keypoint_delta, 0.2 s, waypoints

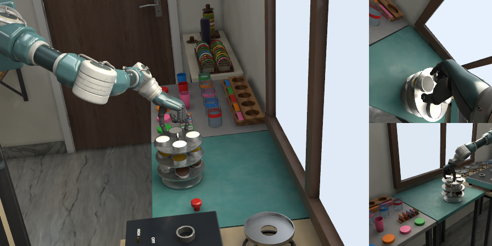R -98 769 1472, 1 99 -15, 100 0 8, 39, tips 15 10 124, 15 83 125, 6 44 74, -10 40 66, -21 39 59. Base. Camera 1745, -4 46 89, 100 9 0

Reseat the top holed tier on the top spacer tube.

R501482489513501503492501512t500509500i500491500m500500500r500500500l500500500 B500500500
